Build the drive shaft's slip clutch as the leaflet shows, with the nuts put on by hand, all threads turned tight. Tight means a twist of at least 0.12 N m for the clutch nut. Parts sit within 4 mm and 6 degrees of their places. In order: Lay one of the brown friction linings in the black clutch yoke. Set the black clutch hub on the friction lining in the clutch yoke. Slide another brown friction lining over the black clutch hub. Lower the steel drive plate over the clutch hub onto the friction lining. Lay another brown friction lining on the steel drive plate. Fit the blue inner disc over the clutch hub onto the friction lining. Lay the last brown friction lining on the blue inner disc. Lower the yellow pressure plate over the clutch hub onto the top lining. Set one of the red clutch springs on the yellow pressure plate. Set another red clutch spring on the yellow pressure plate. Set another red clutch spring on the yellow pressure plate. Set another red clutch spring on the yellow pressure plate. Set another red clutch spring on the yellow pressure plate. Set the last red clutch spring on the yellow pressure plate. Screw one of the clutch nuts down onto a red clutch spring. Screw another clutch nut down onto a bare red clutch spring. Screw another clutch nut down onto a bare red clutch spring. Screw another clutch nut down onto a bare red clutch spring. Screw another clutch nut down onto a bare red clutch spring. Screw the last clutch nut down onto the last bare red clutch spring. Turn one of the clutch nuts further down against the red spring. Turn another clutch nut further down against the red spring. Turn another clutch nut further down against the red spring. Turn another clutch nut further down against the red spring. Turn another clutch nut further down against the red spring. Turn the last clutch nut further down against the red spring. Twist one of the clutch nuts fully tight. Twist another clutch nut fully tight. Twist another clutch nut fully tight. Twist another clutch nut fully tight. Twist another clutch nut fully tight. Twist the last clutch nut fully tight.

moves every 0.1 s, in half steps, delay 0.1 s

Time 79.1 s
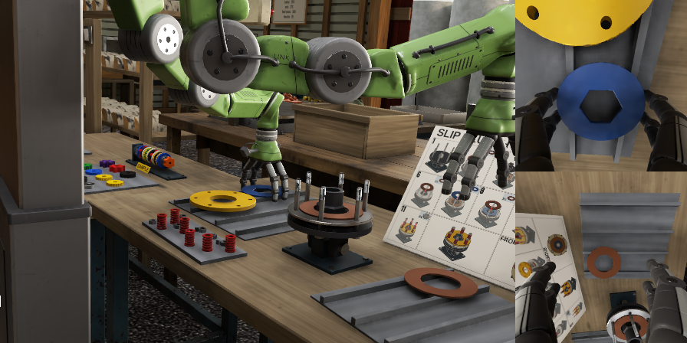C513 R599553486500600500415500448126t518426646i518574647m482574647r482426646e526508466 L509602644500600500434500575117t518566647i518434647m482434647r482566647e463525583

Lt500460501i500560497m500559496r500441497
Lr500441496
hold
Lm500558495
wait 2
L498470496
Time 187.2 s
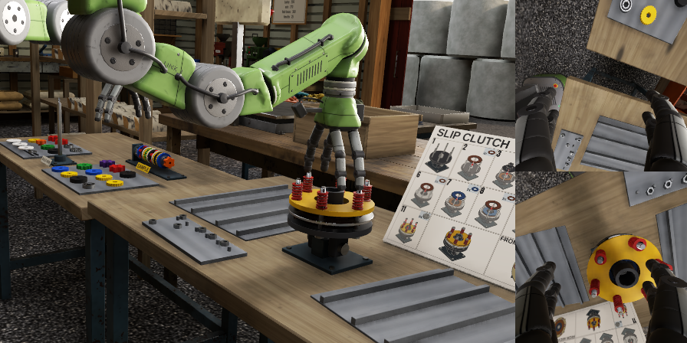C513 R538559517500600500467500594126t519425646i518574646m482573647r482427647e479520472 L409553641500600500556500583126t519574647i518426647m482426646r482574647e386495568

R490498501500502500500t500508500i500495500m500496500r500504500
R466498511500510500500t500513500i500490500m500490500r500509500
R441498522500520500500t500512500i500488500m500488500r500512500
R417498533502526501500t500509500i500488500m500489500r500511500
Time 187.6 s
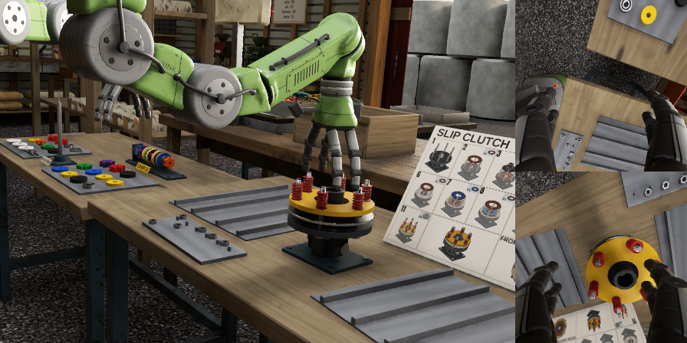C513 R534559519500600500472500596115t519435647i518566647m482567647r482433647e476521472 L409554641500600500556500583126t519574647i518426647m482426646r482574647e386495568

R402498539501532503500t500506500i500488500m500489500r500511500
R397498540499534502500t500505500i500488500m500488500r500511500
R398500541500534500500t500505500i500488500m500488500r500511500
R398502541502534501500t500506500i500488498m500488499r500511500
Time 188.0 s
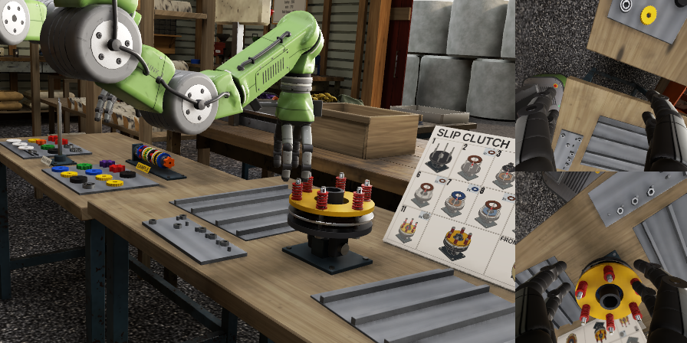C513 R513558527500600500496500600092t518444647i518552647m482553647r482447647e466524471 L409554641500600500556500583126t519574647i518426647m482426646r482574647e386495568

R405514538501530503500t500507499i500488492m500488493r500511495
R420542531501524503500t500508500i500487487m500488488r500511491
R443572523501518503500t500509498i500488486m500488485r500512485
R471592511502510501500t500509495i500489491m500489490r500511488
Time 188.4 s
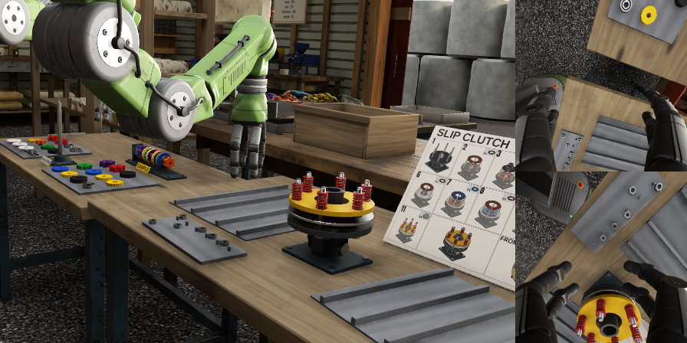C513 R494565535500600500516500599067t518452646i518535637m482536638r482461641e460532471 L409553641500600500556500583126t519574647i518426647m482426646r482574647e386495568

R492602502502504501500t500509491i500490496m500489495r500511492
R499608497t500509488i500491499m500490499r500511497
R500602496t500511489i500494499m500494499r500506499
R500584496t500510493m500496500r500505500
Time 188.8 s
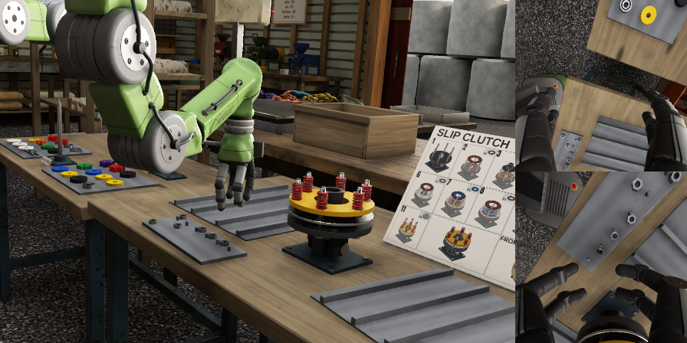C513 R492588536499600499520501598043t518465636i518524631m482524631r482475631e458541468 L409554642500600500556500583126t519574647i518426647m482426646r482574647e386495568

R500562496t500508497
R500532496t500508499i500499500m500499500
Rt500500499i500497499m500497499r500504499
Rt500499500i500500501m500500499r500501500e501474503
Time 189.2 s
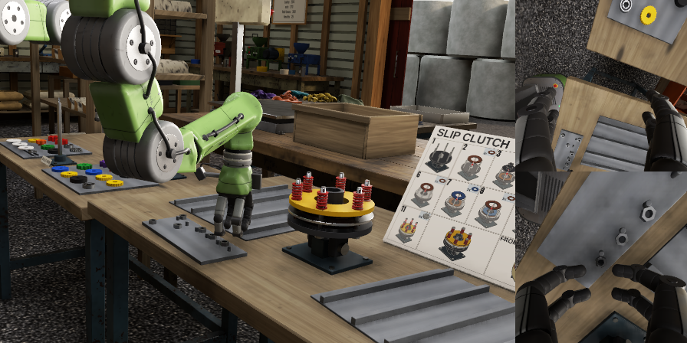C513 R492598536499600500520500598030t518476631i518522630m482522631r482478631e457542466 L409554641500600500556500583126t519574647i518426647m482426646r482574647e386495568

Rt500501499i500498499m500498499r500502499
Rt500507498i500493497m500493497r500507497
Rt500504500i500501500m500501501r500499500
hold
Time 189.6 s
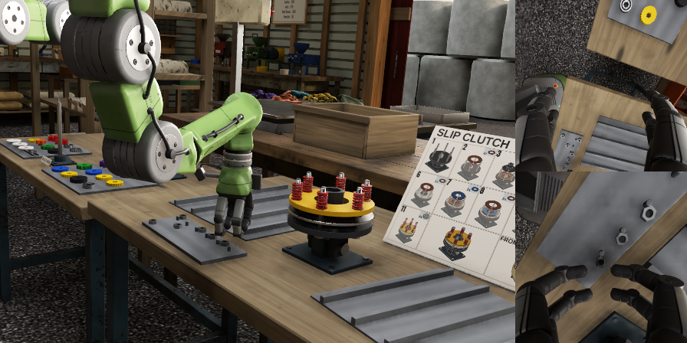C513 R492598536499600500520500598023t518478629i518518629m482518629r482482629e457542466 L409554641500600500556500583126t519574647i518426647m482426646r482574647e386495568

hold
Ri500502501
Rm500501500
R501500498
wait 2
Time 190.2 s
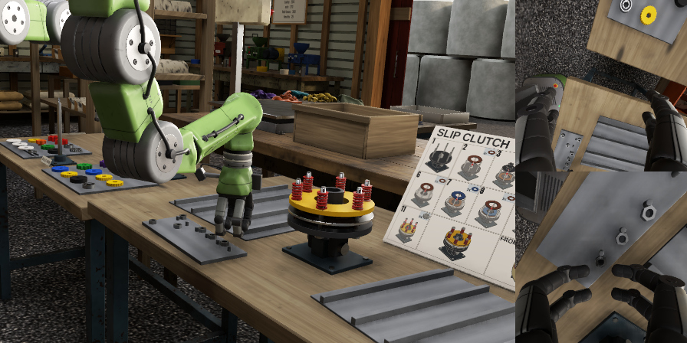C513 R492599536499600500520500598027t518478631i518522630m482522631r482479630e457542466 L409554641500600500556500583126t519574647i518426647m482426646r482574647e386495568

R501518498
R499534497498502499500
R499536497
R499528497
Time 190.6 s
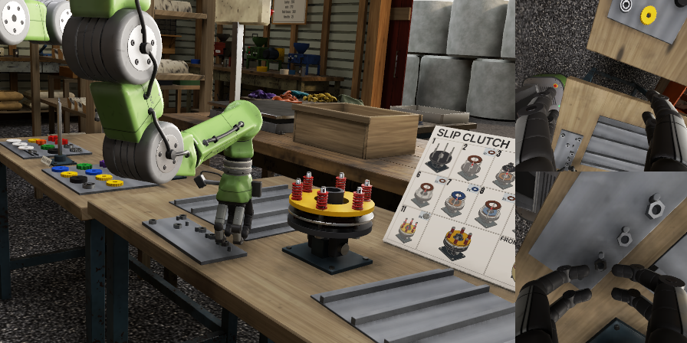C513 R492604536500600499520501598027t518478631i518522630m482522631r482479630e457542467 L409554641500600500556500583126t519574647i518426647m482426646r482574647e386495568

R499514497
hold
R499502497501500498500
hold
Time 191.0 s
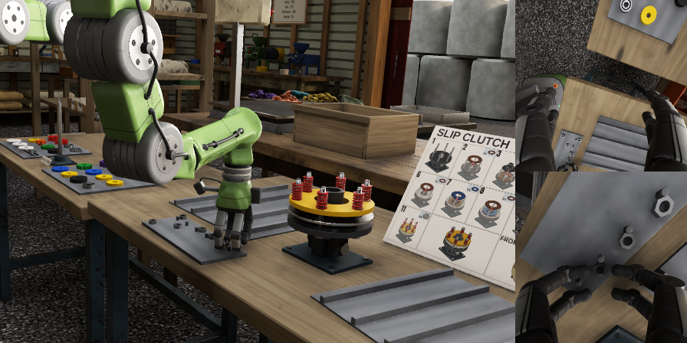C513 R492606536500600500521500598027t518478630i518521630m482522631r482479630e457543466 L409553641500600500556500583126t519574647i518426647m482426646r482574647e386495568

hold
Rt500503501i500498501m500497500r500502501
Rt500505501i500496501m500495500r500504501
Rt500505500m500495500r500505500
Rt500504500i500495500m500495500r500505500
Rt500503500i500495500m500496500r500505500
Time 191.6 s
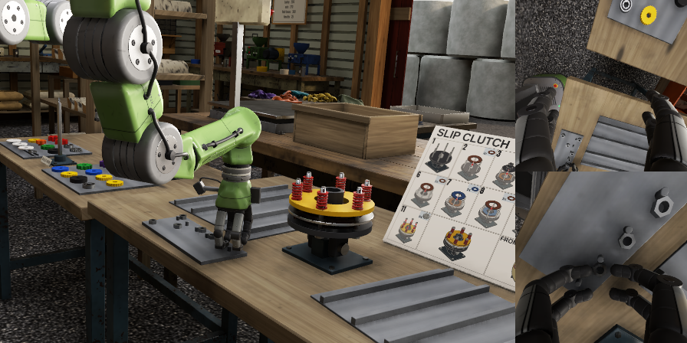C513 R492606536500600500521500598021t518482631i518519631m482517631r482482631e457543466 L409554641500600500556500583126t519574647i518426647m482426646r482574647e386495568

hold
Rt500498500i500499500m500499500r500501500
Rt500506496i500489494m500488494r500511494
Rt500513492i500480487m500480487r500520487
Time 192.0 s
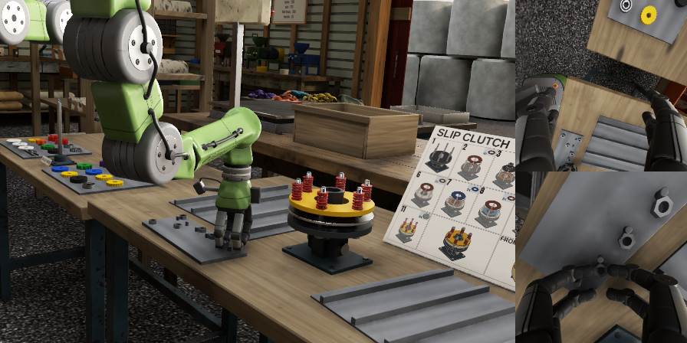C513 R492606536500600500521500598016t518483630i518516630m482514631r482485631e457543466 L409553641500600500556500583126t519574647i518426647m482426646r482574647e386495568

Rt500514492i500479487m500479486r500521486
Rt500512495i500483491m500488494r500512494
Rt500509497i500486494m500492497r500508497
Rt500507498i500490496m500495499r500505499
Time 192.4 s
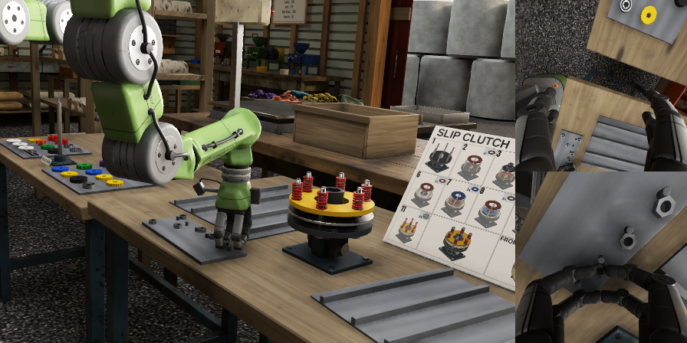C513 R492606536500600500521500598012t518485629i518513629m482506627r482493627e457543466 L409554641500600500556500583126t519574647i518426647m482426646r482574647e386495568

R499496497t500504498i500493497m500499499r500501499
R501472498i500494498m500500499r500501500
R503442499500496500500t500503498m500501500r500500501
R507414499500484500500t500502499i500496498m500502501r500498501
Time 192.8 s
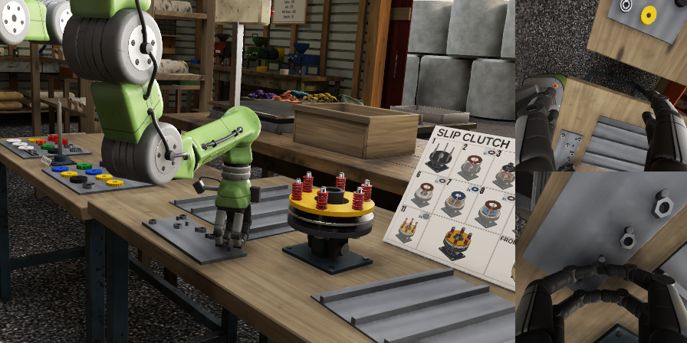C513 R492602536500600500520500598012t518485630i518514630m482506627r482493628e457542466 L409554642500600499556500583126t519574647i518426647m482426646r482574647e386495568

R513400498500468500500
R521392500499448502500
R529396502499430502500
R536408505500418500500
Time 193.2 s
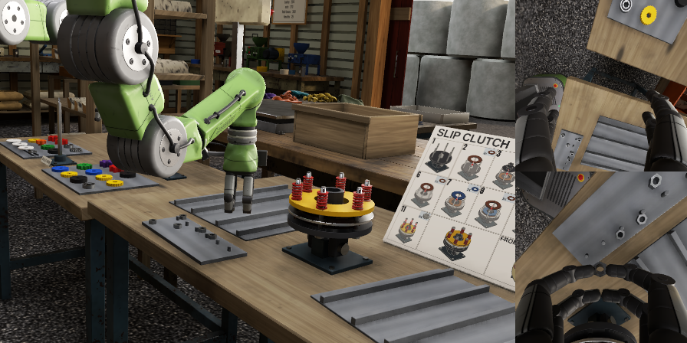C513 R495581536500600500490500600013t518485630i518514630m482508628r482491629e460537471 L409553641500600500556500583126t519574647i518426647m482426646r482574647e386495568

R539422504498412499500
R537438503497410501500
R536454502497410501500
R537468503500410500500
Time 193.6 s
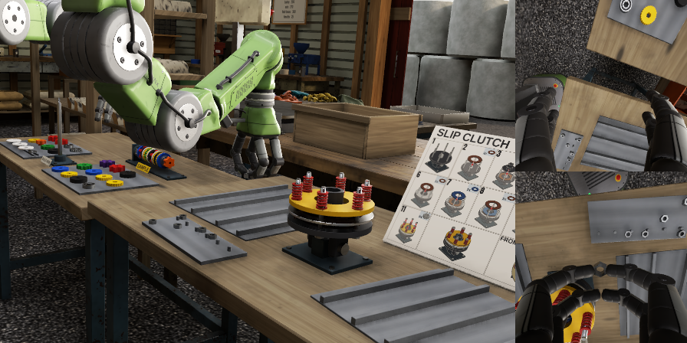C513 R503565537500600500432500573013t518485630i518514630m482508628r482491629e465527476 L409554642500600499556500583126t519574647i518426647m482426646r482574647e386495568

R537480503500410500500
R537488503500408500500
R536494502500410500500
R536496502501410498500
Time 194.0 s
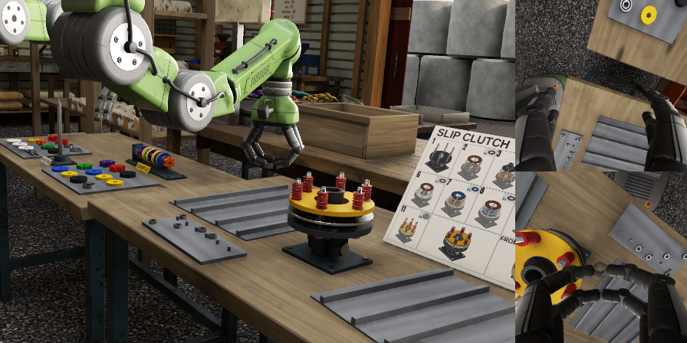C513 R512562539499600499401499514013t518485630i518514630m482508628r482491629e470521479 L409554641500600500556500583126t519574647i518426647m482426646r482574647e386495568

R536498502501410498500
R537498503500410500500
R537498503500410500500
R536500502503410499500
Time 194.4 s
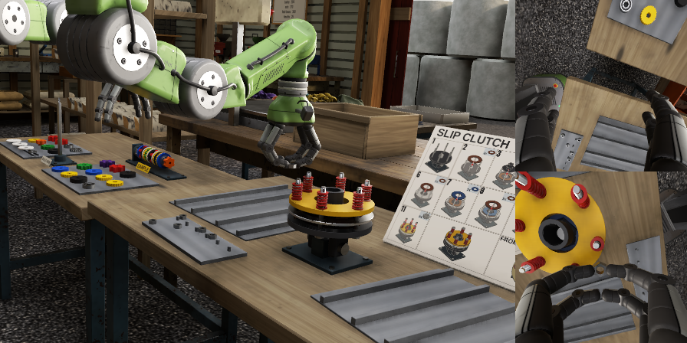C513 R520561540499600499414499449013t518485630i518514630m482508628r482491629e474516481 L409554641500600500556500583126t519574647i518426647m482426646r482574647e386495568

R536498502503410499500
R537496503501410498500
R536498502500410500500
R536500502500412500500
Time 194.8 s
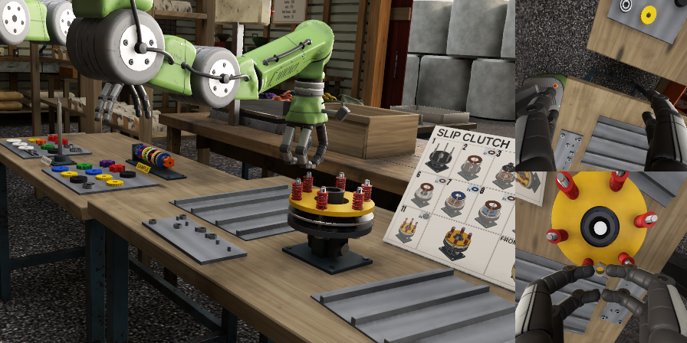C513 R528561541500600500465499406013t518485630i518514630m482508628r482491629e479512484 L409554641500600500556500583126t519574647i518426647m482426646r482574647e386495568

R537498503501410498500
R535498504501410498500
R536498502500410500500
R536498502502410501500
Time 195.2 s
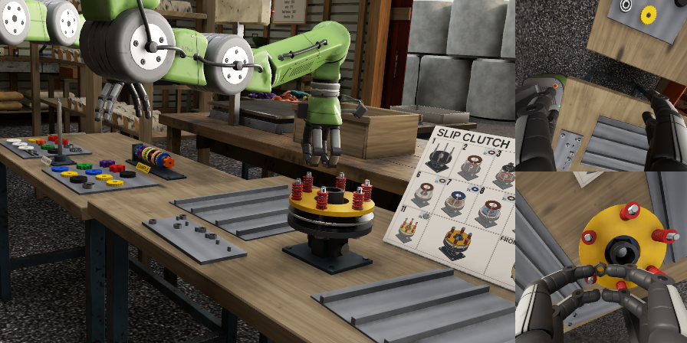C513 R536562542500600499531499405013t518485630i518514630m482508628r482491629e484506487 L409554641500600500556500583126t519574647i518426647m482426646r482574647e386495568

R536498502502412501500
R530498501501426498500
R522498501501444498500
R510498499501470498500
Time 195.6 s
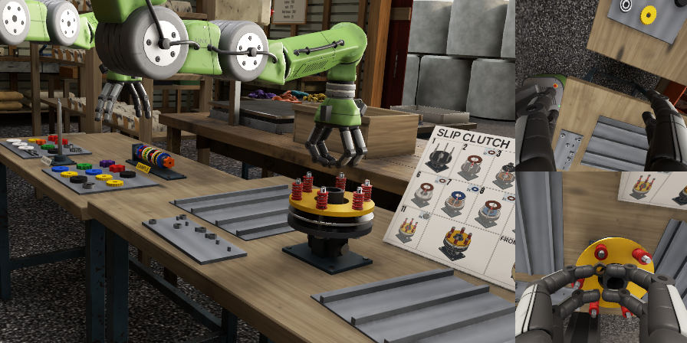C513 R543562543500600499579500439013t518485630i518514630m482508628r482491629e489502489 L409554641500600500556500583126t519574647i518426647m482426646r482574647e386495568

R501496498
hold
R498498499500500500500
hold
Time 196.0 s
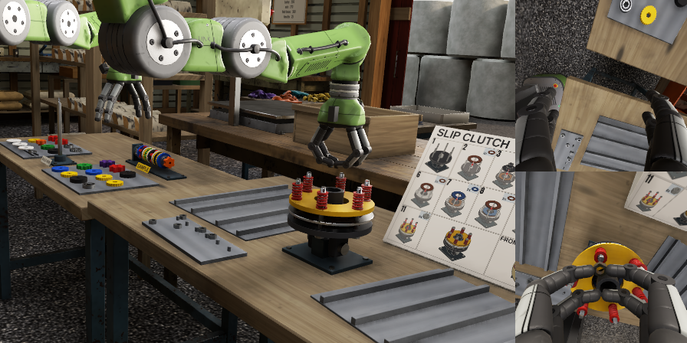C513 R544561543500600500584500446013t518485630i518514630m482508628r482491629e489501489 L409553641500600500556500583126t519574647i518426647m482426646r482574647e386495568

R499498497
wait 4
R497498498
hold
hold
